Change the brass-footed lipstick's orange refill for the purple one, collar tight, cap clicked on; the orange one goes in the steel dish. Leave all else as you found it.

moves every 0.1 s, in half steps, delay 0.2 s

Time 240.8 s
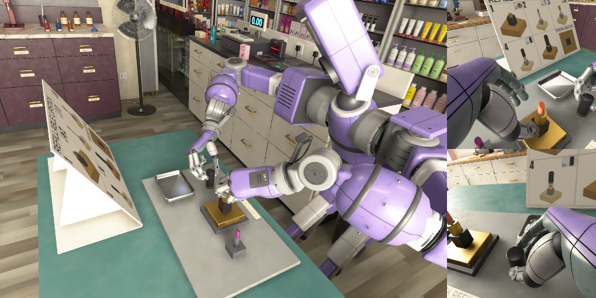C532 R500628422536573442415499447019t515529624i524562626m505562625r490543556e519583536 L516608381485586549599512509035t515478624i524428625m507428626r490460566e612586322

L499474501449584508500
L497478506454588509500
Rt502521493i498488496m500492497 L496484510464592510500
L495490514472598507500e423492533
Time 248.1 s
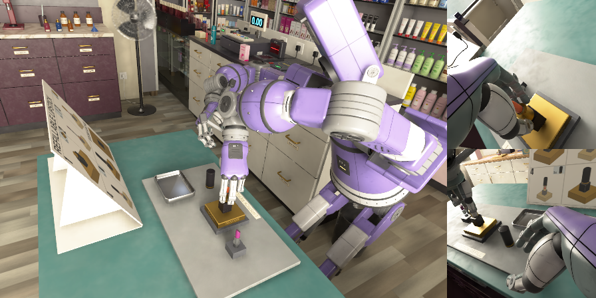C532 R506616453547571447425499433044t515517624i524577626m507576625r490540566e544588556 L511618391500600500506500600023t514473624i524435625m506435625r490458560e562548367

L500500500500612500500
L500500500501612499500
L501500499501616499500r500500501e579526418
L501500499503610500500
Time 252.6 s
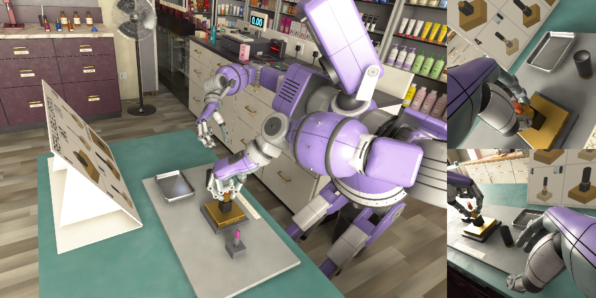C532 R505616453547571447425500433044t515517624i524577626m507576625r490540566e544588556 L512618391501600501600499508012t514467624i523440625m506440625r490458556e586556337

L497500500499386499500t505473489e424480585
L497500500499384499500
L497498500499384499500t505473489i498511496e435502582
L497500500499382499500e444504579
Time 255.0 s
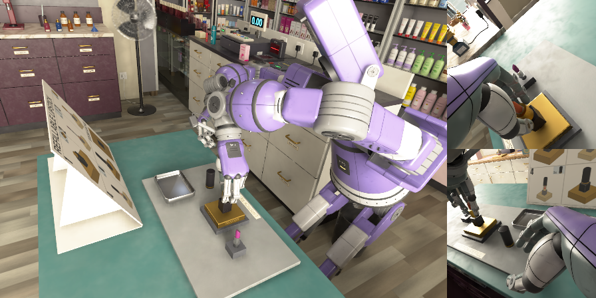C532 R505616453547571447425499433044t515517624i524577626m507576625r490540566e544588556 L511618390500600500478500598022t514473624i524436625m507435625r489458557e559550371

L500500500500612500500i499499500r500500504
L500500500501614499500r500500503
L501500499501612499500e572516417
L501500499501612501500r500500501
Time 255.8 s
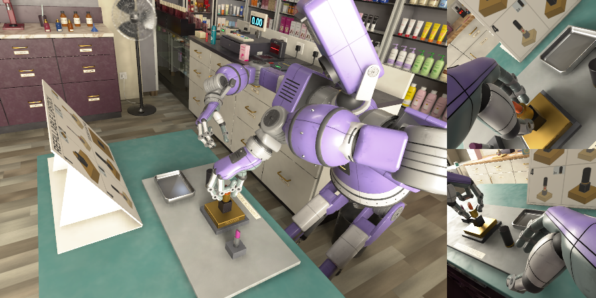C532 R506616453547571447425499433044t515517624i524577626m507576625r490540566e545588556 L512618391500600499597500523024t515473624i523434625m507434625r490460566e583553340

L500502497503586500500e519538477
L497500497503582500500e502532489
L497500497503584500500
L497500500501588499500
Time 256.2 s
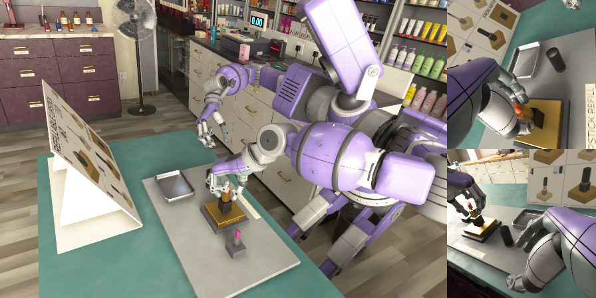C532 R505616453547571447425499433044t515517624i524577626m507576625r490540566e545588556 L512618391500600499587500451024t515473624i523434625m507434625r490460566e590561333

L500502500501596499500e451552515
L500502500501604499500
L499500501500612500500e421534547
L499500501500614500500
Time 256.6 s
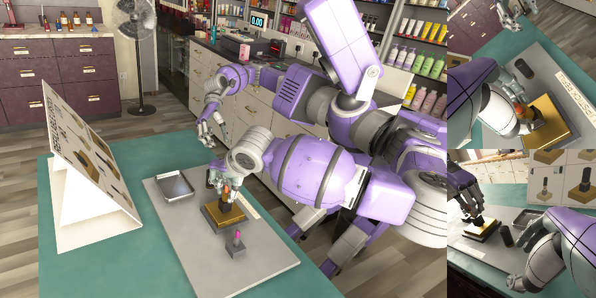C532 R506616453547571447425500433044t515517624i524577626m507576625r490540566e545588556 L511618390500600500538500408024t515473624i523434625m507434625r490460566e585571333

L499500501499616499500e412510577
L500502500499614499500
L500500500499594499500e441494573
L500500500499552499500
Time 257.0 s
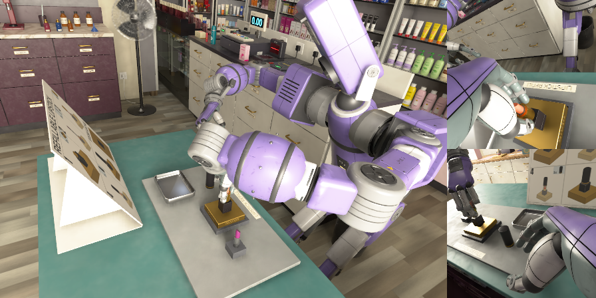C532 R505616453547571447425500433044t515517624i524577626m507576625r490540566e544588556 L511618391499600501459501409024t515473624i523434625m507434625r490460566e568576345

hold
hold
L500500500497500500500
Lt500495500i500503500m500505500
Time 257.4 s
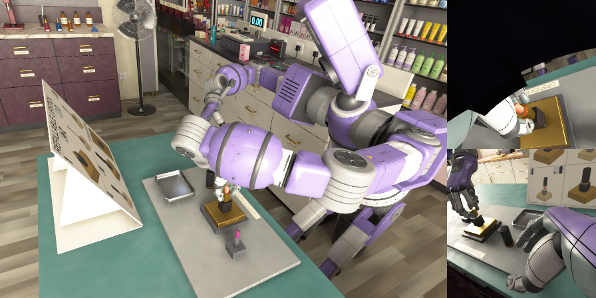C532 R506616453547571447425499433044t515517624i524577626m507576625r490540566e544588556 L511618391500600501431501427024t515473624i523434625m507434625r490460566e560576354

hold
Li500503500m500505500
Lt500501500i500503500m500504500
Li500503501m499500500
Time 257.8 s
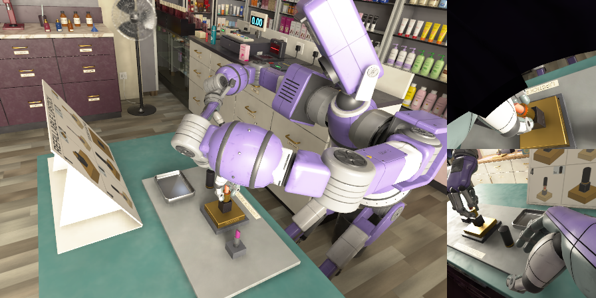C532 R505616453547571447425499433044t515517624i524577626m507576625r490540566e544588556 L511618391500600500431500427018t515470625i523436625m507438625r490460566e560575355

Li500503501
L500502500500478500500t501494499i500501500m500503499
L500502500500436500500t502479493i499508496m500511496r500500498
L500500497500402500500t503474491i498510495m500512495r500500497e566500425
L501498499500388500500t503481494i499508497m499508497r500500497
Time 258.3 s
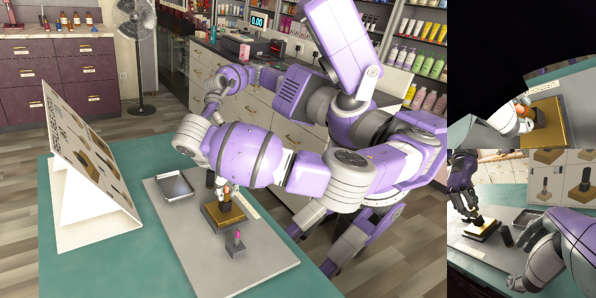C532 R505616453547571447425499433044t515517624i524577626m507576625r490540566e545588556 L511618391500600500436500424017t515471624i524439626m506439625r490460566e561576353

L503498500500386500500t504479493i498510497m499510496r500500497e589480427
L503498500501386501500t504475491i498512496m499511495r500500497
L503496500501388501500t505472489i498513495m500512494r500500497
L501496501501400501500t505471488i498514494m500513493r500499497e564444475
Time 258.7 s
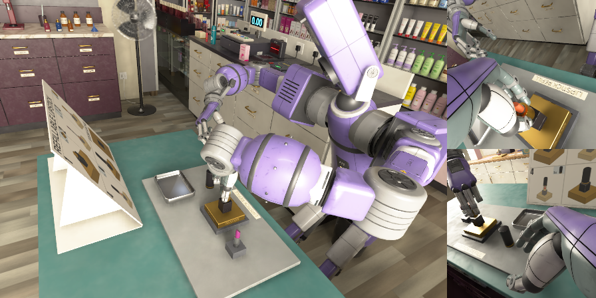C532 R505616453547571447425499433044t515517624i524577626m507576625r490540566e545588556 L511618391500600499505499400013t514468624i524439625m506442625r490460562e576574339

R500500500 L501496501501406501500t505470487i497515494r500499497
L503496503501412501500t505472488i497513495r500499497e533420509
L503496503501418501500t505474489m499512493r500499498
L503496503500416500500t505476490i498512496m499512494e499462516
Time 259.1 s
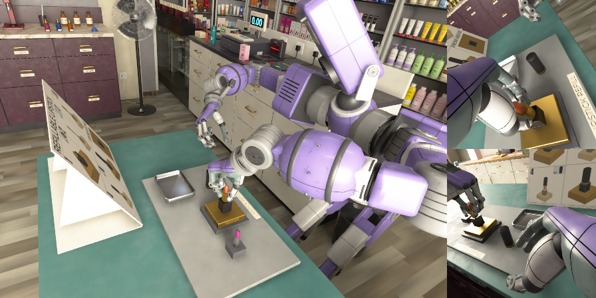C532 R505616453547571447425500433044t515517624i524577626m507576625r490540566e544588556 L511618390500600499566499425012t514468624i524440625m506442625r490459559e589564333

L502496504500412500500t505477491m500511494r500499499e479500511
L500496503501406501500t504478492r500499499
L499496504499400501500
L499496504499392501500t504479492
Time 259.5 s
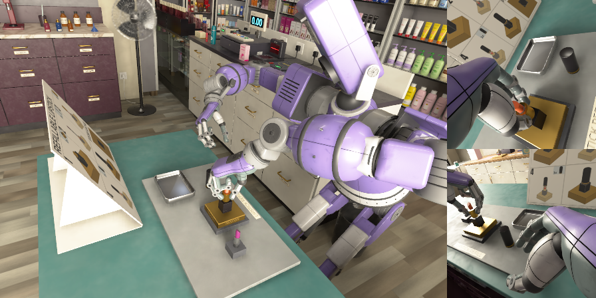C532 R505616453547571447425500433044t515517624i524577626m507576625r490540566e544588556 L512618390501600500599499485012t514467624i523438625m505441625r490458556e589556335

L499496504499386501500i499512496
L497494503499386501500i499511496e425476581
L497494503499386499500
L497494503499384499500e434494583
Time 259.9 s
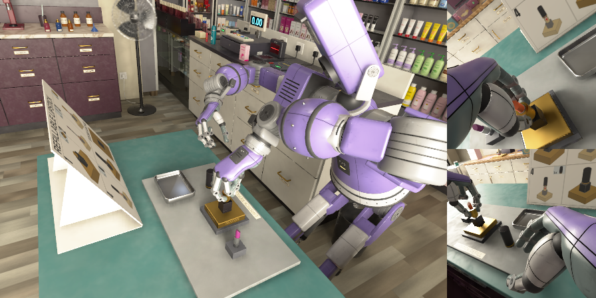C532 R506616453547571447425500433044t515517624i524577626m507576625r490540566e544588556 L512618390500600501581499558012t514468624i523439625m507441625r490457556e577551346

L497494503497386500500e444496581
L496494502497384500500e452502575
L496494502499384501500t505477491
L497496500500388500500e467512556
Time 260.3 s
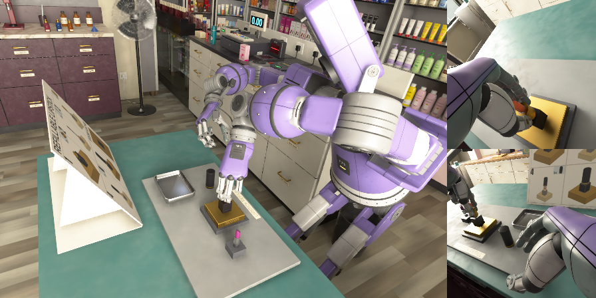C532 R505616453547571447425500433044t515517624i524577626m507576625r490540566e544588556 L512618390500600501513499599012t514468624i524439625m507441625r490457556e564550362

L497498500499418499500t505477491i498512496m499512494
L497496500497462500500t505476490i497513495
Lm499513494
Lt504477491
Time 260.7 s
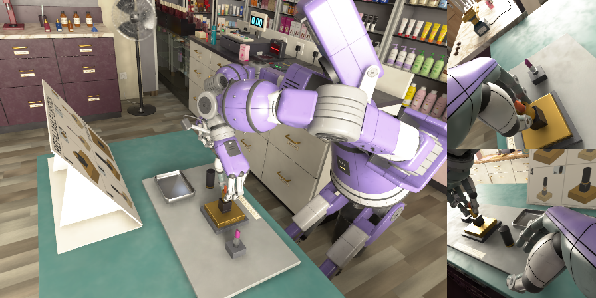C532 R505616453547571447425500433044t515517624i524577626m507576625r490540566e544588556 L511617391500600500443500582012t515467624i524439625m507441625r490457556e557552373

hold
Lt503475490i498515495
L499500499i498514495
Re501512499
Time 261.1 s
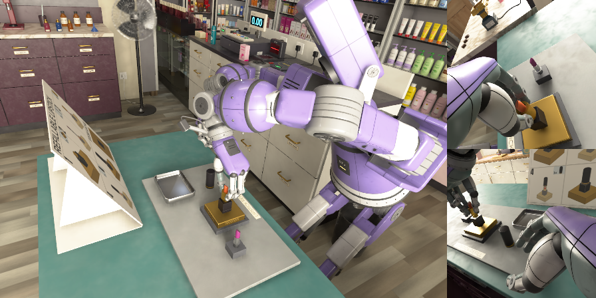C532 R506616453547571447425499433044t515517624i524577626m507576625r490540566e544588556 L511617391500600500439500579012t516467624i523438625m507442625r490457556e557552374

Re501522499 Lt503476491
Re501524499
Re500522497
Re500522497 Lt503477491i498513495m498512494
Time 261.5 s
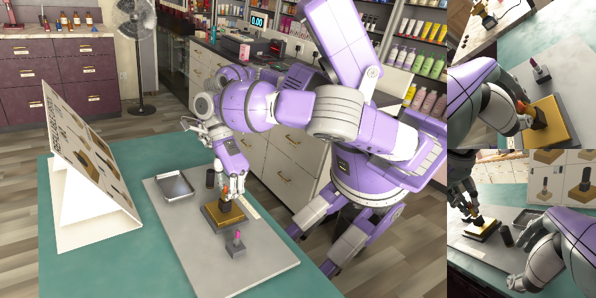C532 R505616453547571447425499433044t515517624i524577626m507576625r490540566e544590555 L511617391500600500439500579012t516467624i524438625m507442625r490457556e557552374

Re500526497
Re500532494 Lt503478492m499511495
Re498540490 L500500500t502481493i498511496m500509495
Re500538492 Lt502480492
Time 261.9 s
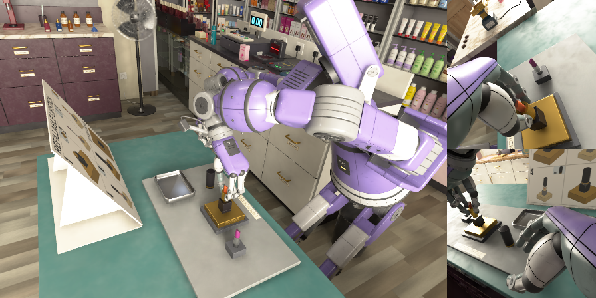C532 R505616453547571447425499433044t515517624i524577626m507576625r490540566e544595555 L511617391500600500439500579011t516467624i524439625m505443624r490457556e557552374

Re498544487 Lt502479492
Re497550483 Lt502478492i497512496m500510495
Re498556479 Lt502476490i497514495m500511494
Re496560475 Lt502475490
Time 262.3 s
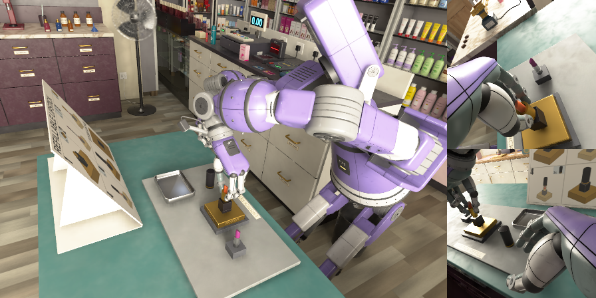C532 R506616453547571447425500433044t515517624i524577626m507576625r490540566e544604553 L511617391500600500439500579012t516467624i524438625m506443624r490457556e556552374

Re496544477 Lt502474490
Lt502474489i498515494m499512494
hold
Lt502475490
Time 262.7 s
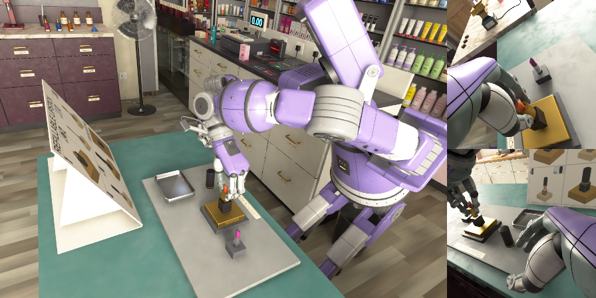C532 R506616453547571447425499433044t515517624i524577626m507576625r490540566e543615548 L511617391500600500439500579012t516467624i524438625m506443624r490457556e557552374

Li497514495m500511494
Rt500502500i500497500m500498500
R493496493501502499500t500505500i500494500m500495500 L500486500
R485492484m500495500 L500468500
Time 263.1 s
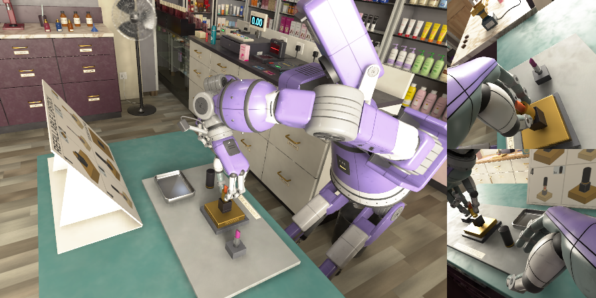C532 R505616453547571447425500433044t515517624i524577626m507576625r490540566e543615548 L511617391500600500439500579011t516467624i525439625m505443624r490457556e556552374

R481488477500502500500t500504500i500494500m500495500 L500456500
R479488475t500503500i500497500m500496500 L501450499t502477491
R479488475499504501500t500501500m500499500 L505456494501508501500e518470498
R481486474t500505499i500497499m500497499 L509464487502518504500
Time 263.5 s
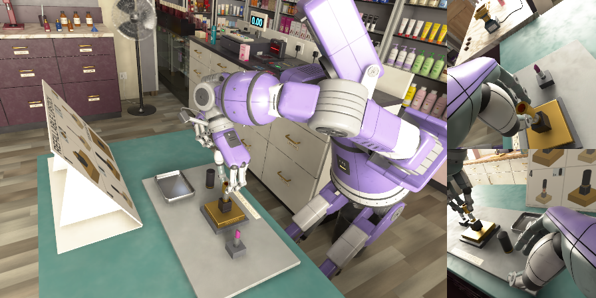C532 R502615450547571447425500434033t515522624i524569626m507570625r490540566e540610548 L511610391500600500439500579011t516467624i525439625m505443624r490457556e558550374

R481486474500504500500t499500500i500499500m500499500 L524474471499538510500
R478486474t500502500i500499500m500498500 L536484452496560516500
R479488470500504500500i500501500m500501500 L546488439498576520500
R480486460t500501500 L551490433498584523500
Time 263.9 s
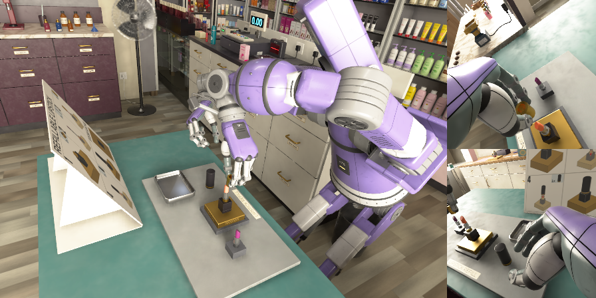C532 R498612444546571446423501436028t515525624i524567625m507568625r490540566e534602547 L514603386495600500456498590011t516467624i525439625m505443624r490457556e564543370

R491488442500506500500 L554492433502588524500e630540356
R501490425500508500500 L554496433505588524500e643594349
R518492410499508501500 L552502426511582526500e670618366
R529496404499508501500 L552504426517580529500e697620405
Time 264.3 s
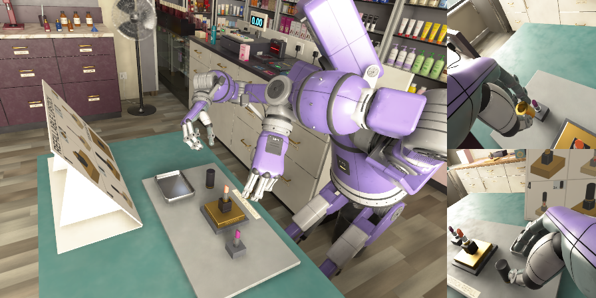C532 R495609435544571444421501438028t515526624i524568625m507569625r490540566e526605539 L524601373480598508517495599011t516467624i525439625m505443624r490457556e587542345

R535498410501508501500 L550508432522574526500e699614447
R532498412500508500500 L546512433526572524500e679606483
R529500415499506501500 L541514435528568523500e647586506
R530506424499506501500 L537514436528564523500e604560517
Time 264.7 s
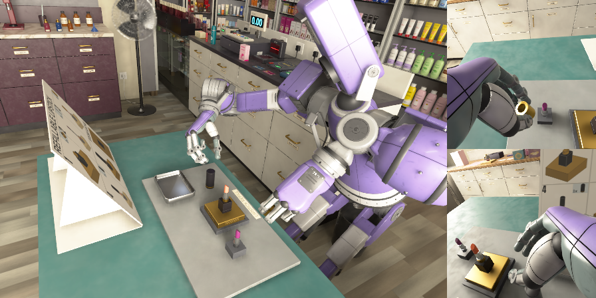C532 R500609415541571442418500443028t515526624i524568625m507569625r490540566e516612523 L534602360473590534568493573011t516467624i525439625m505443624r490457556e624566324

R527510435500506500500 L533512441529560522500
R523518445 L528510447526554519500t501477491
R522530452 L524510454522548518500
R523534461 L514506470515532514500
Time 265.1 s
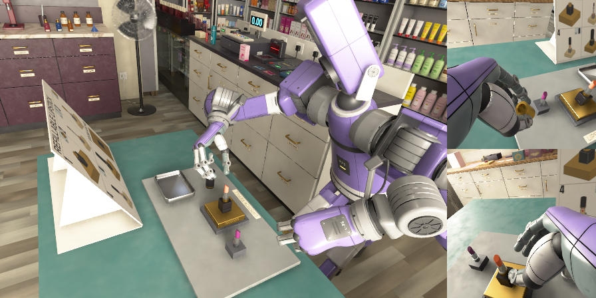C532 R506610399538571440416500446028t515526624i524568625m507569625r490540566e510617507 L543604348483577561594495533011t516467624i525439625m505443624r490457556e647580325

R520534470 L507502487
R512522481
R504510493
hold
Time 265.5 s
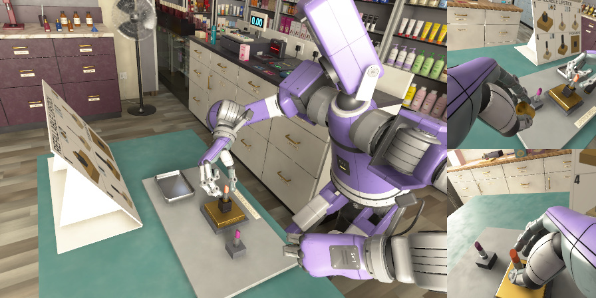C532 R510617392538571441416500446028t515526624i524568625m507569625r490540566e511622499 L545605343489571570599500515011t515467624i525439625m505443624r490457556e647581325

hold
hold
Re492482512
Re481454523
Re476436529
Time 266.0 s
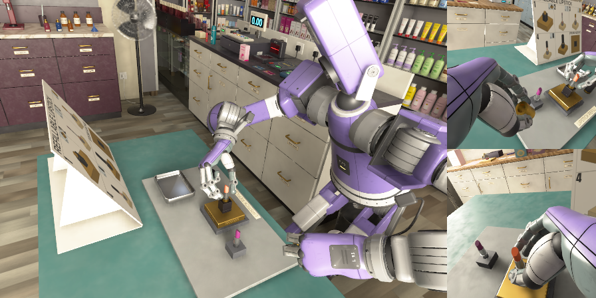C532 R511617391538571440416500446028t515526624i524568625m507569625r490540566e511623499 L545605343489571570599500515011t515467624i525439625m505443624r490457556e647581325

Re477430528
Re480430525
Re484432520
Re487430518
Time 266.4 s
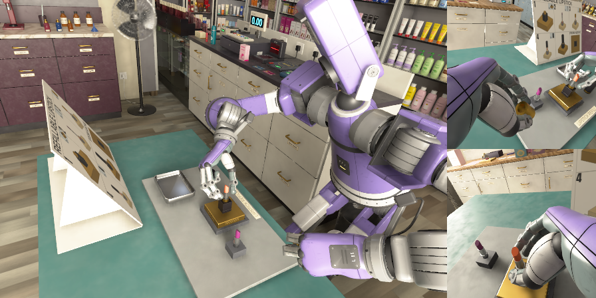C532 R511617391538571440416500446028t515526624i524568625m507569625r490540566e507611504 L545605343489571570599500515011t515467624i525439625m505443624r490457556e647581325

Re489432512
Re492438509
R500500500e494440503
Re496442504
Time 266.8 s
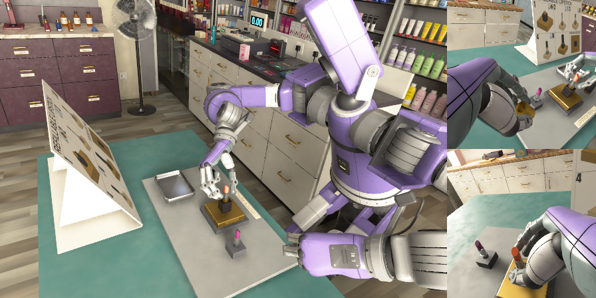C532 R511617391538571440416500446028t515526624i524568625m507569625r490540566e504597507 L545605343489571570599500515011t515467624i525439625m505443624r490457556e647581325

hold
hold
hold
R500502500i500499500m500499500
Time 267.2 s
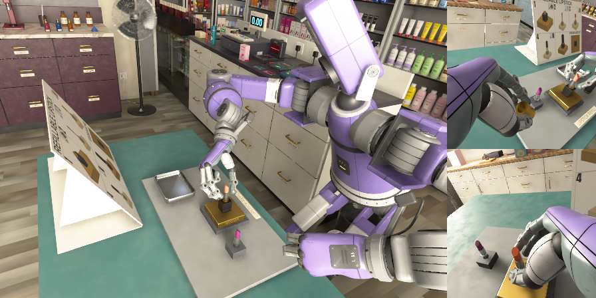C532 R511617391538571440416500446028t515526624i524568625m507569625r490540566e503587508 L545605343489571570599500515011t515467624i525439625m505443624r490457556e647581325

Rt500506500i500493500m500493500 Lt500477491i496515494
R499502499t500511500i500489500m500489500
Rt500502500i500499500m500499500
Rt500506499i500498499m499498499r500500499
Rt500502500i500497500m500496500r500500501 Lt502475490
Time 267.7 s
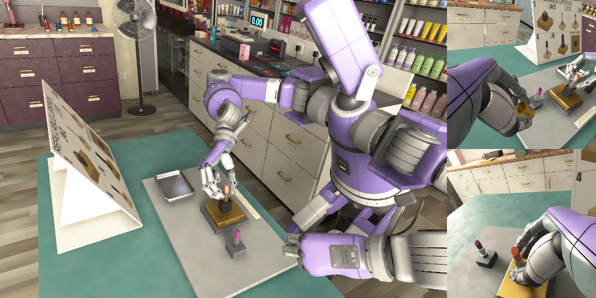C532 R510618391538571440416500446017t515531624i524562625m507562625r490540566e503587508 L545605343489571570599500515011t514467624i523438625m505443624r490457556e647581325

Ri500496500m500496500 Lt502482494i499511496m501508496
Rt500497500i500497500m500496500r500500501 Lt502483494
Rt500503499i500501499m500500499r500500499
R500496500t501508498i499499499m500499499r500500497 Lm500507496
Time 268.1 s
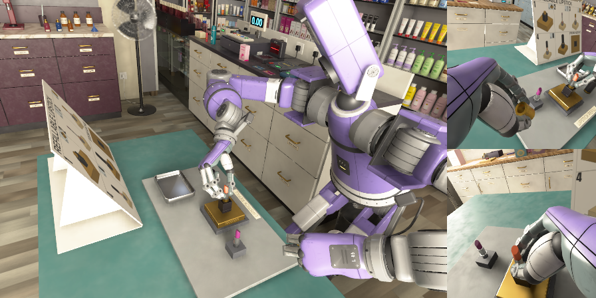C532 R510618391538571440416500446010t515534624i524558625m507559625r490540566e503587508 L545605343489571570599500515011t513467623i523439625m505442624r490457556e647581325

R501478501t501511497i499498499m500497498
R499458501r500500497 Lt503481493m499508496
R494446503504500504500i499495499m499495498r500500497e500460494 Lt503480493i498512496m499509496
R489446506510500507500r500500497e500452494 Lt504479493
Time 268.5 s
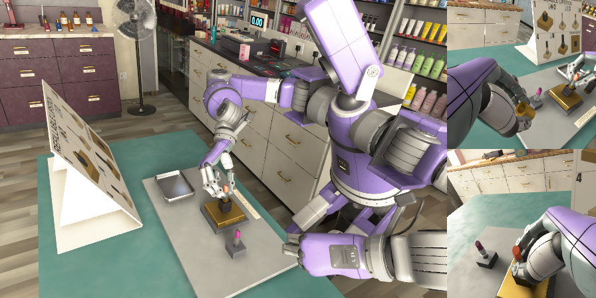C532 R510616391538571440416500446008t515536624i523559625m507559625r490540564e503586508 L545605343489571570599500515012t513467623i523439625m507442624r490457556e647581325

R479464514523502513500r500500497e499448486 Lm499510496
R468486520536502520500r500501497
R461500521543502527500t500507498
R457504523546502527500r500501497
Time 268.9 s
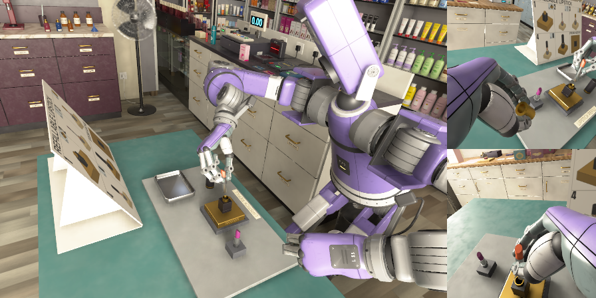C532 R508606393534577446415500447006t515537623i523558625m506558624r490540560e503577507 L545605343489571570599500515012t513467624i523439625m506442624r490457556e647581325

R456504524548502528500 Lt503481493m500509496
R456504524548502528500 L500500500
R457506523546502529500r500501499e504456455
R457506523548502531500 Lt504482494i498511496m500508496
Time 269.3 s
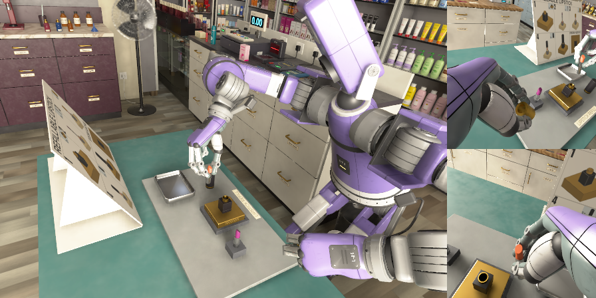C532 R498607399517595474415501448006t515536623i523558625m506558624r490541557e502568500 L545605343489571570599500515012t513467624i523439625m506443624r490457556e647581325

R456506524548502531500
R457506523548502528500
R460510523543502527500 Lm500507496
R463510520539502525500e508478453
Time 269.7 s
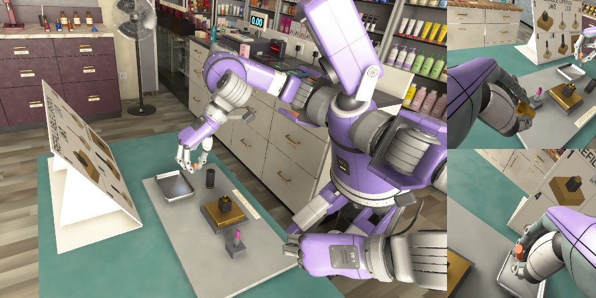C532 R489609406496600508414501450006t515536623i523558625m506558624r490542556e503560490 L545605343489571570599500515012t514467624i523439625m506443624r490457556e647581325

R467516518536502523500
R469524515535502521500
R474544514528500517500
R479560511523500513500
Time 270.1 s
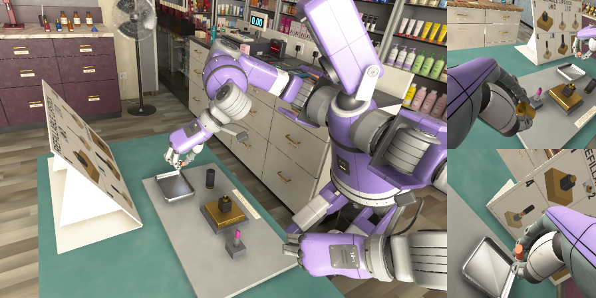C532 R480611411480591537413501451006t515536623i523558625m506558624r490542556e504556481 L545605343489571570599500515012t515468624i523439625m506442624r490457556e647581325

R488564508
R497554503
R501532501t499507498i500495498m500496499r500501500
Re501498496
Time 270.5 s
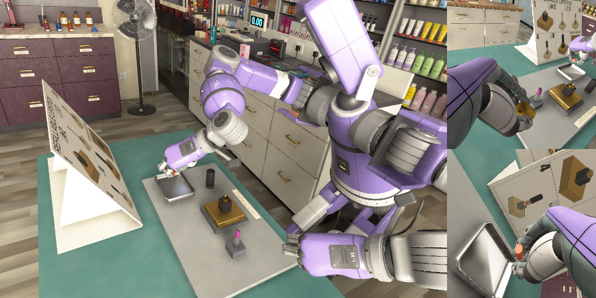C532 R475621414472581552412501452006t515536623i523558625m506558624r490542556e504561474 L545605343489571570599500515012t515468624i523439625m506442624r490457556e647581325

hold
hold
R501514499 Lt502481493
R501528499
